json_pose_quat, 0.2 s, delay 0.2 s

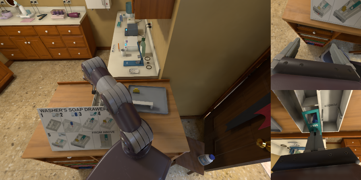R 542 -443 89, 12 -44 -89, 81 56 -17, 5. L 333 193 136, 47 -45 -75, -77 -63 -11, 94. Base. Head -57 51. Camera -16 -64 791, 35 -53 -77, -84 -55 0
{"right": {"position": [0.542, -0.443, 0.089], "rotation": [0.156, 0.435, 0.869, -0.175], "gripper": 0.005}, "left": {"position": [0.333, 0.193, 0.136], "rotation": [0.104, 0.838, -0.418, 0.335], "gripper": 0.094}, "base": [0.000, 0.000, 0.000], "head": [-0.990, 0.885]}

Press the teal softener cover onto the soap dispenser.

{"right": {"position": [0.541, -0.446, 0.082], "rotation": [0.150, 0.439, 0.869, -0.173], "gripper": 0.000}}
